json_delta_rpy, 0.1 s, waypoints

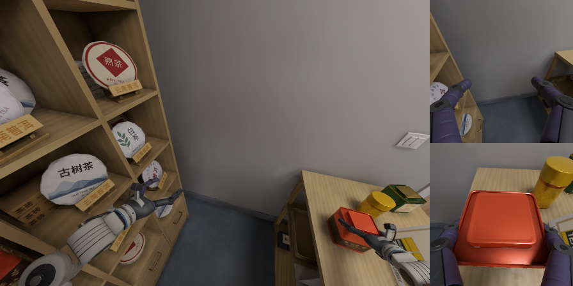R 364 -625 970, 78 -25 -58, -31 -95 0, 115, tips 0 -66 147, 0 65 147. L 418 178 1184, 84 -41 -34, -44 -90 0, 96, tips 0 56 146, 0 -56 147. Base. Head 0 38. Camera 98 -1 1635, 79 0 -62, 0 -100 0

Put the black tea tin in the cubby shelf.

{"right": {"position": {"x": 0.2, "y": 0.3, "z": 6.2}, "rotation": {"roll": 0.0, "pitch": 0.0, "yaw": 0.1}, "grip": 0.78, "thumb": {"thumb_x": 0.0, "thumb_y": 30.5, "thumb_z": 2.7}, "index": {"index_x": 0.0, "index_y": -48.4, "index_z": -1.2}}, "left": {"position": {"x": 0.7, "y": 0.1, "z": -0.3}, "rotation": {"roll": 0.0, "pitch": 0.2, "yaw": 0.2}, "index": {"index_x": 0.0, "index_y": -0.1, "index_z": 0.0}}, "base": {"forward": 0.1, "left": 0.0, "turn_left": 0.0}, "head": {"pan": -0.3, "tilt": 0.2}}
